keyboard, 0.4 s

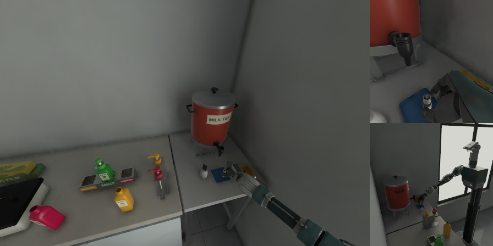R 238 674 435, -43 83 36, 64 0 77, 12, tips 15 27 125, 15 66 126, 6 43 74, -10 40 66, -21 38 59. Base. Camera 723, 0 58 81, 100 0 0

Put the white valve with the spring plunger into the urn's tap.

> a2 f4 w2 x12 thumb 0 7 -1 index 1 -8 -1
